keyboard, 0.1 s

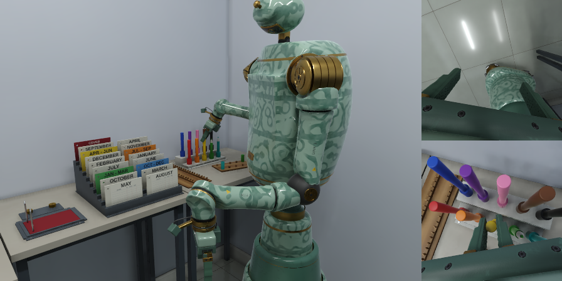R -42 388 1703, -47 87 16, 32 0 95, 17. L -23 547 793, 0 100 0, -18 0 98, 110. Base. Camera 1321, 0 23 97, 100 1 0

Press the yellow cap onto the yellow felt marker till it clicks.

R> f4 x17
